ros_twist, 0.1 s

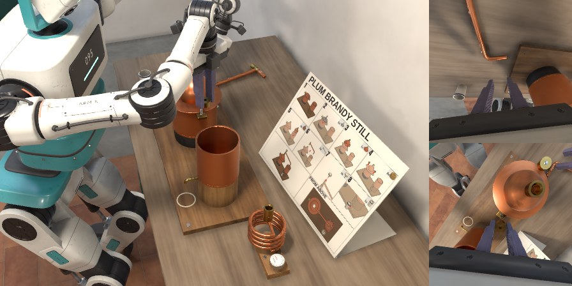R 403 120 232, 0 0 -100, 57 82 0, 28. L 324 411 104, -37 -32 -87, 65 -76 0, 35. Base. Camera 601 -937 1053, -12 73 -67, 99 15 -1

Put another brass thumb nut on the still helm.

right_twist: {linear: {x: -0.006, y: 0.003, z: -0.022}, angular: {x: 0.00, y: 0.00, z: 0.00}}
right_gripper: {position: 0.000}
left_twist: {linear: {x: 0.000, y: 0.000, z: 0.000}, angular: {x: 0.00, y: 0.00, z: 0.00}}
left_gripper: {position: 0.035}
cmd_vel: {linear: {x: 0.000, y: 0.000}, angular: {z: 0.00}}
